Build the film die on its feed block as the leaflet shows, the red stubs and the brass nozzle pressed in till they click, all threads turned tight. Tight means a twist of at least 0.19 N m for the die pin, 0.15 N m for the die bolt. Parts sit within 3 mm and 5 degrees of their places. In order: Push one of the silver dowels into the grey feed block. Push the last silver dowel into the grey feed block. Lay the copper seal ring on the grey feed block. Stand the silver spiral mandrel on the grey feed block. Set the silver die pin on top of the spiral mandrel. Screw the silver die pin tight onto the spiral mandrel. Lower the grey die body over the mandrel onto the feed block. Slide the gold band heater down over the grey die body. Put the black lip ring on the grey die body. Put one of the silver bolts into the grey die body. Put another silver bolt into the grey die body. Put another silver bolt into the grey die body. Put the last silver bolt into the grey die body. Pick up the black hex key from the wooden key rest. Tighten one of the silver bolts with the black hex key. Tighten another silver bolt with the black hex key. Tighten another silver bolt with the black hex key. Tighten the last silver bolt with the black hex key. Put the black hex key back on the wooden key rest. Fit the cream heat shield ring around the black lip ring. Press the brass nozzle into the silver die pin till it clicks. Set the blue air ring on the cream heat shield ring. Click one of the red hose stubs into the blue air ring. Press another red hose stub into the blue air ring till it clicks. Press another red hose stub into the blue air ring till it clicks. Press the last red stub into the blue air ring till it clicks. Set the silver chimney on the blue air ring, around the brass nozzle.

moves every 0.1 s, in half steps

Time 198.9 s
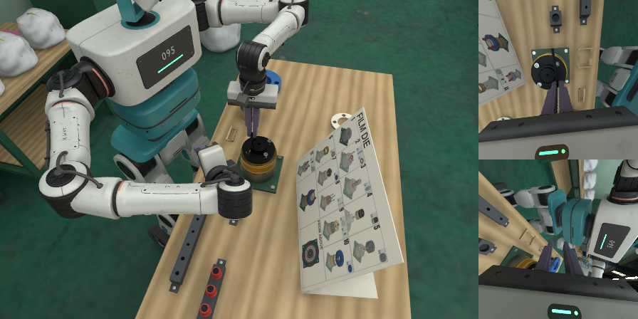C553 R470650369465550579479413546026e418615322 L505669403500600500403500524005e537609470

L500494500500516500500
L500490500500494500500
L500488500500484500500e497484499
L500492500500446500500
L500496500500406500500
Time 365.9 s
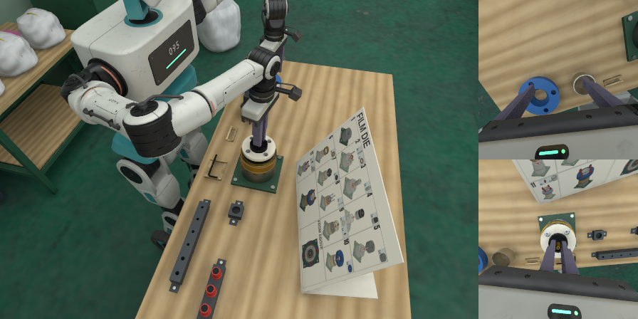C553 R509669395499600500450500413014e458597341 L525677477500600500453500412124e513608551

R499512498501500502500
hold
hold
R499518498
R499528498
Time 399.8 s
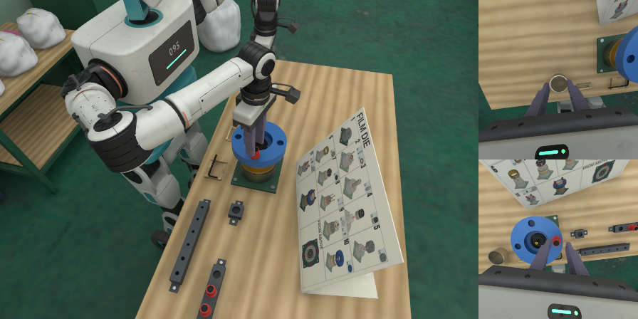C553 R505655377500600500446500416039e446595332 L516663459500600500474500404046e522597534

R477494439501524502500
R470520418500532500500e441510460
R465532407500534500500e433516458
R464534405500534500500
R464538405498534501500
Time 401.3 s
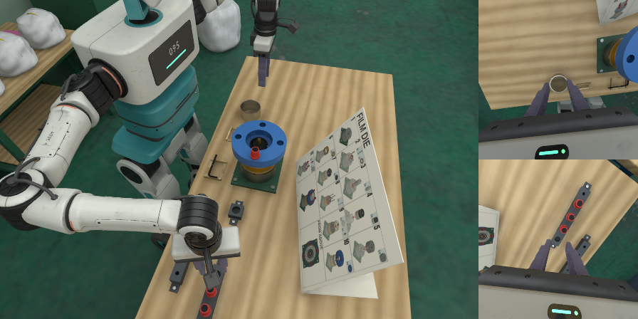C553 R477681303500600501400500494039e404611314 L516663459500600500474500404046e522597534

R479550442499522498500
R491554473497510499500
R498544492
R500522500
hold
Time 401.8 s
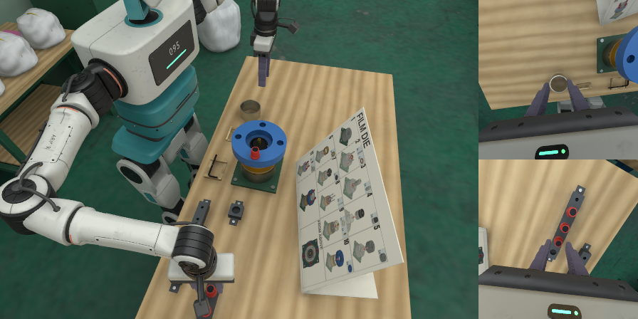C553 R475691297500600501400500501039e403614314 L516663459500600500474500404046e522597534

hold
hold
hold
R501516502
R499536503
R498544501
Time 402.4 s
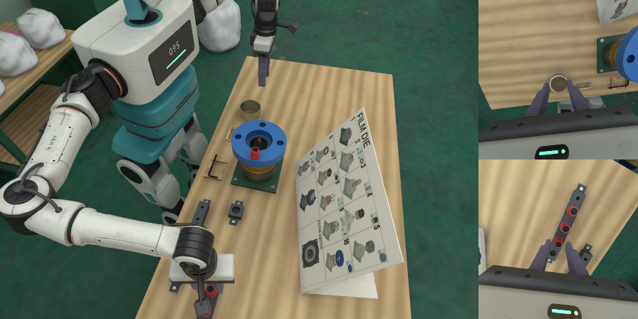C553 R475695298500600500400500501039e403616314 L516663459500600500474500404046e522597534

R498540501
R500524500
R500508500
hold
R499500503500500500461
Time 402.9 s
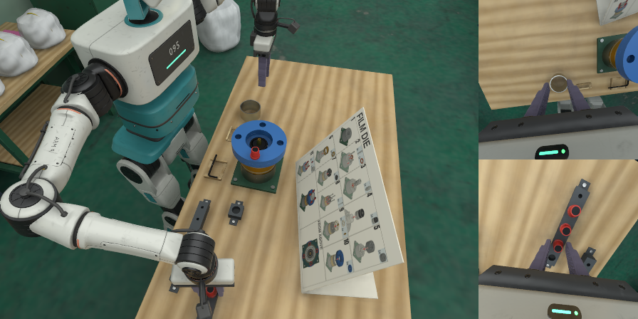C553 R475700298500600500400500501039e403617314 L516663459500600500474500404046e522597534

hold
R500500500
hold
hold
hold
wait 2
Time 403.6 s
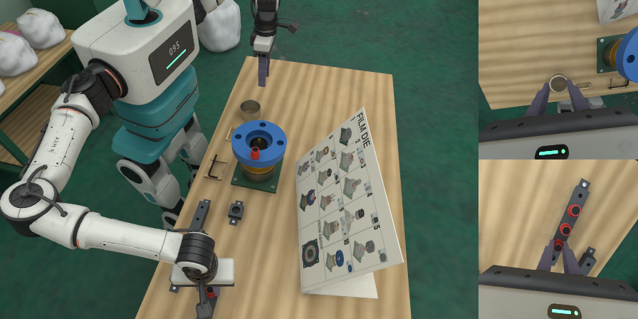C553 R475700298500600500400500501021e403617314 L516663459500600500474500404046e522597534

R500478500
R500454500e494480501
R503442505
R508442514500498500500
R520446537501488502500
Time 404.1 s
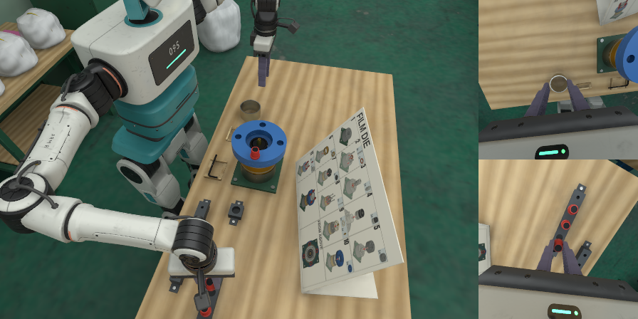C553 R476688300501600500400501499021e402613314 L516663459500600500474500404046e522597534

R531450560501478502500
R541456576500474500500
R545460583500472500500
R546462584500472500500
R547464586501472502500e550474510
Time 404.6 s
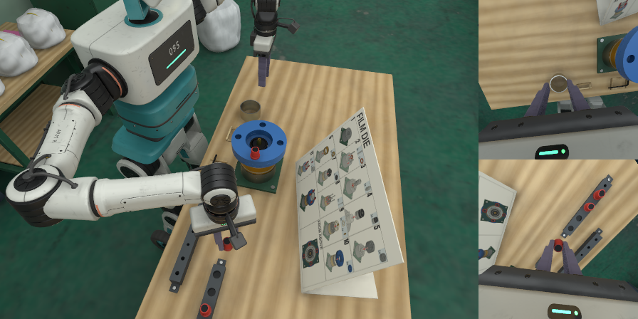C553 R486677319500600500403500477021e411609315 L516663459500600500474500404046e522597534

R548466588502472499500
R547466586502472499500
R547468586502472499500
R547468586500472500500
R547468586500472500500
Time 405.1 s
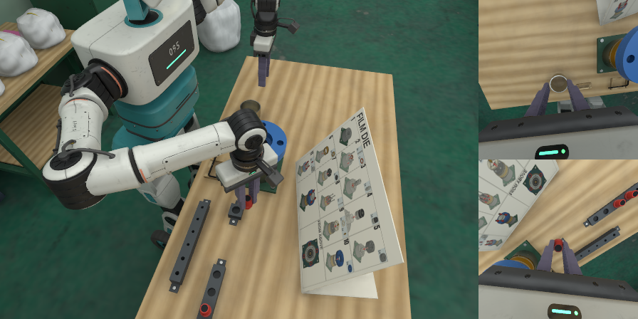C553 R500667345500600500414500450021e428603320 L516663459500600500474500404046e522597534

R547470586500472500500e567474534
R546470589502472499500e568474539
R548470588502472499500e565478543
R547468586502472499500
R547468586500472500500
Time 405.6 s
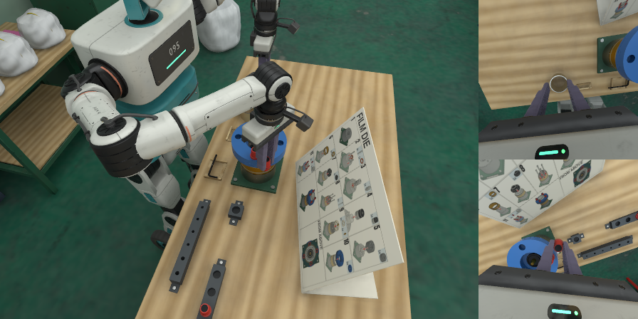C553 R512660367499600500428500430021e446597331 L516663459500600500474500404046e522597534

R547468586500472500500
R547472586500474500500
R544482581502474499500
R538494571502476499500
R523514542
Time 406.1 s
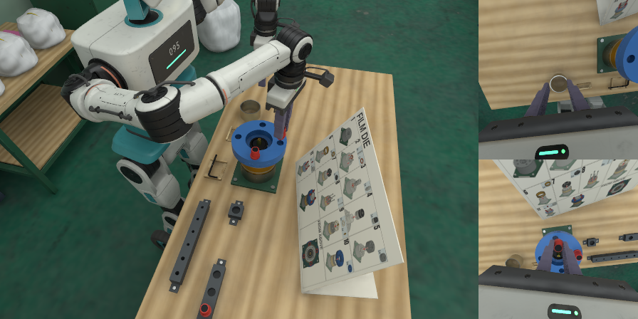C553 R524654390499600501449500414021e462595348 L516663459500600500474500404046e522597534

R508530514501496497500
R500530500
R499520498
R500510500
hold
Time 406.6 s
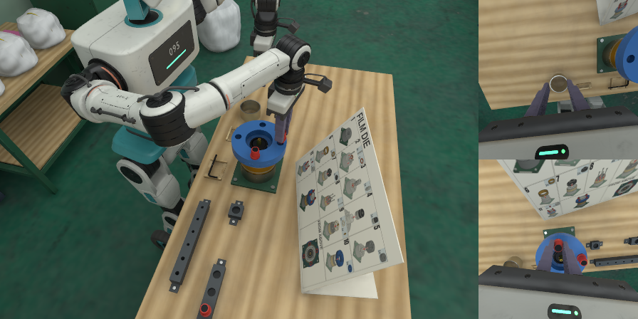C553 R525660391500600501449501414021e463597348 L516663459500600500474500404046e522597534

R500502500
hold
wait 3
R498506501
R497514502498500501500
R498518501e501500502
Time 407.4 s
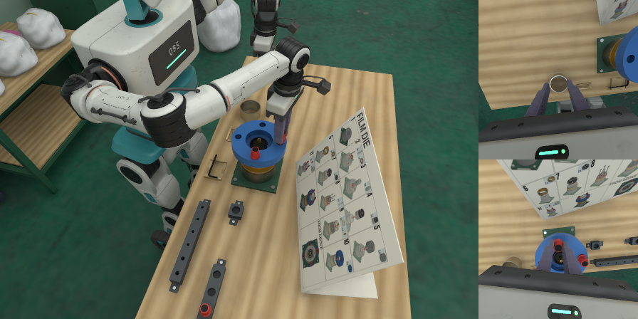C553 R524662391499600500449500414021e463598348 L516663459500600500474500404046e522597534

R501518502
hold
R498504501
hold
hold
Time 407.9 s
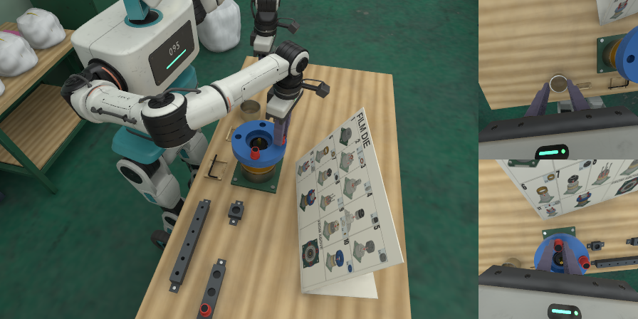C553 R524664391499600500449500414021e464598348 L516663459500600500474500404046e522597534

R500510500
R498520501
R498526501
R497534499
R496536500
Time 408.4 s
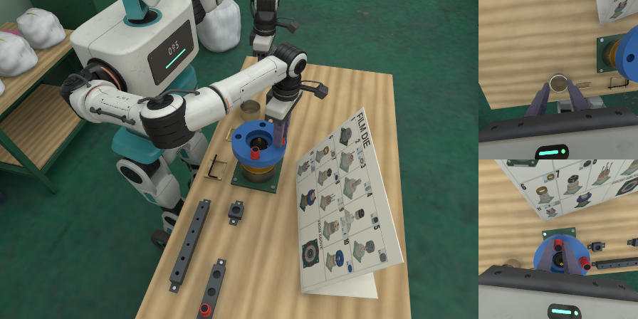C553 R524665391501600500449500414022e463599347 L516662459500600500474500404046e522597534

hold
hold
hold
R498520501
R498506501
R498498501
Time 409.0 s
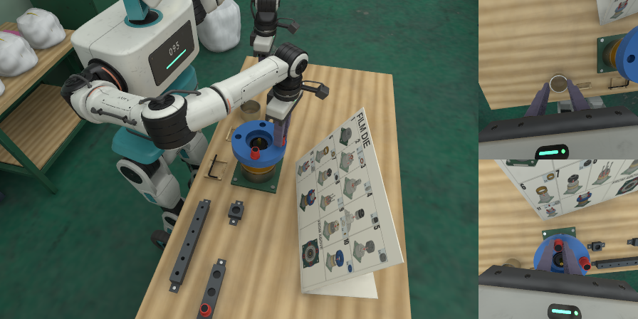C553 R524665391500600500449500414021e464599347 L516663459500600500474500403046e522597534

R500492500
hold
hold
R500492500501500502500
hold
hold
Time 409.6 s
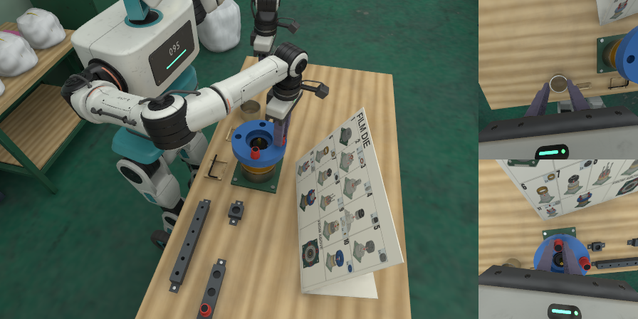C553 R524665391500600500449500414021e463599347 L516662459500600500474500404046e522597534

hold
R500494500501500502518
hold
hold
hold
R498500501499500503500
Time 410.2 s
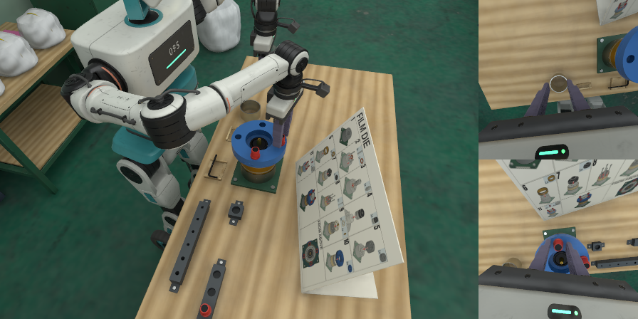C553 R525663391500600501449501414039e463598347 L516663459500600500474500404046e522597534

hold
R497490499
R497468499
R496450493500502500500
R492448484500506500500
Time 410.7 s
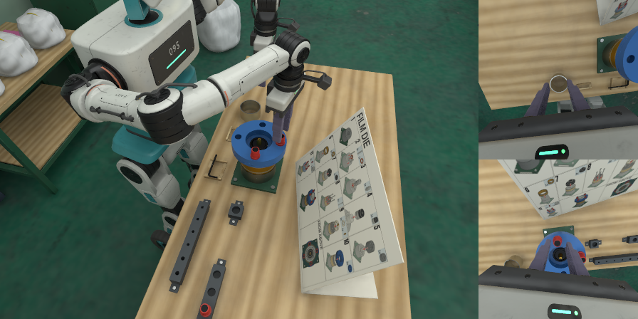C553 R524656390500600500448500414039e463596348 L516663459500600500474500404046e522597534

R480468458500514500500
R465500430500526500500
R456520410500532500500e440504435
R452528405501534502500e436508436
R452528408501534502500
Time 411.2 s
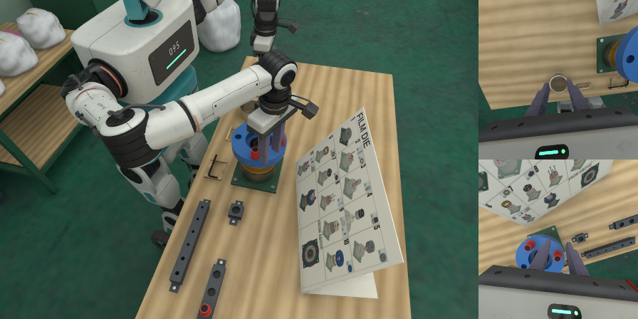C553 R514657369500600501428501431039e450595334 L516662459500600499474500404046e522597534

R452530408498534501500
R452530405498534501500
R452528405500534500500
R452526405500534500500
R452528405499534503500e433518470
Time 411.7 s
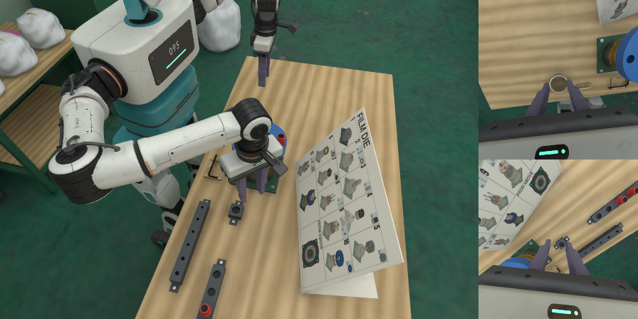C553 R501665344500600501409501458039e431601321 L516663459500600500474500404046e522597534

R452528405499534503500e437514477
R453528407500534500500e437516480
R453528407500534500500
R452528405498534501500
R452528405498534501500
